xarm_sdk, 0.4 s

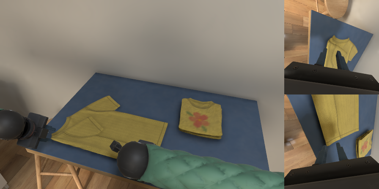R 629 -102 64, 57 5 -82, 82 7 57, 31. L 599 286 63, 57 5 -82, 82 6 58, 31. Camera 239 -243 669, 73 30 -61, 38 -92 0
right.set_servo_cartesian([629.4, -101.8, 64.0, 145.2, 0.0, 94.6])
right.set_gripper_position(237)
left.set_servo_cartesian([599.3, 285.6, 63.5, 144.8, -0.1, 94.3])
left.set_gripper_position(237)

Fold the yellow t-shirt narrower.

right.set_servo_cartesian([650.3, -99.8, 101.9, 151.4, 0.1, 94.6])
right.set_gripper_position(260)
left.set_servo_cartesian([625.5, 279.1, 101.1, 151.1, -0.2, 94.3])
left.set_gripper_position(260)
